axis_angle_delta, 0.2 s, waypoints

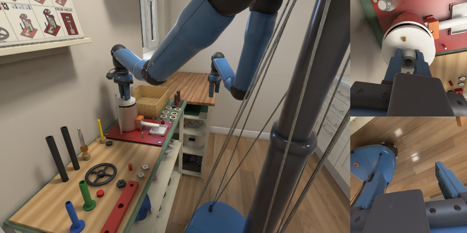R 323 -467 142, 0 0 -100, 0 -100 0, 94. L 646 6 205, 0 0 -100, -100 6 0, 25. Base. Camera -52 629 557, 47 -75 -47, -85 -53 1

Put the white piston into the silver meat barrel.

right position: 0.0 0.0 0.0
left position: 0.1 -0.1 -0.5; gripper: 0.0
base: 0.0 0.0 0.0
